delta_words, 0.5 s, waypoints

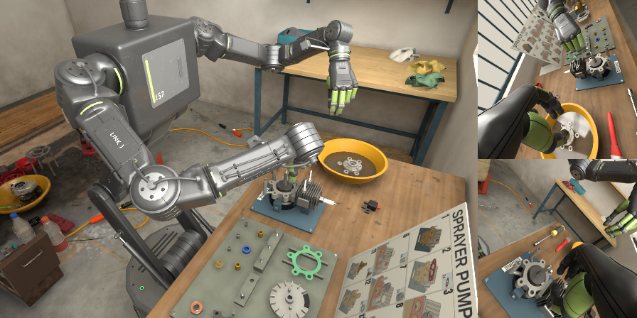R 131 520 624, 3 100 9, 18 -9 98, 8, tips 17 31 106, 18 63 108, 6 44 74, -10 40 66, -22 39 59. L 281 443 851, 1 100 -2, 0 2 100, 26, tips 15 -26 124, 23 -67 125, 6 -67 125, -10 -40 66, -21 -39 60. Base. Camera 1476, -1 60 80, 100 2 0

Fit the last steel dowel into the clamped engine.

R left 81 down 37 near 162 ccw 7 tipleft 1 open 1t500499500i500500500m500500500r500500500l500500500 L right 0 open 1t500501501i500500500m500499500r500500499l500500500 B500500500
